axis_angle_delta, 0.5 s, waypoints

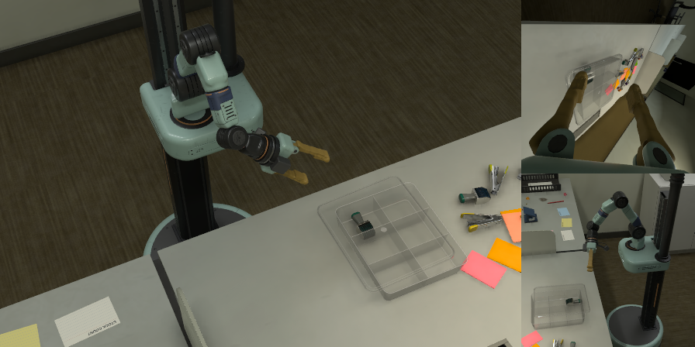R 352 180 166, 18 77 -62, 10 61 79, 64. Camera 1326 -342 1463, -59 24 -77, 40 91 -3

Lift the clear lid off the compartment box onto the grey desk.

position: 8.4 -4.1 -6.0; rotation: 0.96 -0.20 -0.21 20.5; gripper: 5.1
